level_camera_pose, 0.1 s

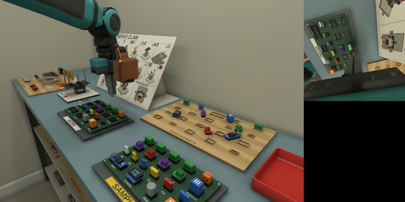R -141 221 636, 3 100 2, 75 -3 66, 2. Camera 313, 0 38 93, 100 0 0
R465555409503600502575497566002

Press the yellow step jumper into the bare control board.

R449557410501600501575499566000
